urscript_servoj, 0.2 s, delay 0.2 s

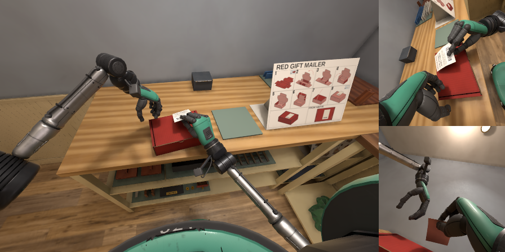R joints -9 18 -22 107 3 25 16, 466 -46 145, 81 54 -22, 24 4 97, 0, tips 15 42 124, 16 53 126, 6 44 65, -10 42 58, -22 41 52. L joints 56 29 -48 92 63 -89 -13, 497 85 145, -12 22 -97, -49 84 25, 40, tips 15 -19 124, 21 -74 126, 4 -75 126, -13 -75 122, -28 -77 109. Torso joints 355. Base. Head -9 47. Camera 92 -12 530, 65 -10 -75, -15 -99 0
servoj([-0.1601, 0.3209, -0.3827, 1.8607, 0.0522, 0.4411, 0.2842]) # right
rq_move(255) # right
set_thumb([0.015, 0.042, 0.124]) # right
set_index([0.016, 0.053, 0.126]) # right
set_middle([0.006, 0.044, 0.065]) # right
set_ring([-0.010, 0.042, 0.058]) # right
set_little([-0.022, 0.041, 0.052]) # right
servoj([0.9760, 0.5051, -0.8388, 1.6138, 1.0952, -1.5493, -0.2331]) # left
rq_move(148) # left
set_thumb([0.015, -0.019, 0.124]) # left
set_index([0.021, -0.074, 0.126]) # left
set_middle([0.004, -0.075, 0.126]) # left
set_ring([-0.013, -0.075, 0.122]) # left
set_little([-0.028, -0.077, 0.109]) # left
set_torso([0.355])
set_base([0.000, 0.000, 0.0000])
set_head([-0.1508, 0.8208])

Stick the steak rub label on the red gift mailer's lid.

servoj([-0.1836, 0.2584, -0.3852, 1.7704, 0.0936, 0.5539, 0.3070]) # right
set_thumb([0.017, 0.048, 0.122]) # right
set_index([0.017, 0.047, 0.124]) # right
set_ring([-0.011, 0.042, 0.058]) # right
servoj([0.9769, 0.5036, -0.8397, 1.6122, 1.0946, -1.5496, -0.2328]) # left
set_thumb([0.015, -0.020, 0.124]) # left
set_index([0.021, -0.075, 0.126]) # left
set_little([-0.028, -0.076, 0.109]) # left
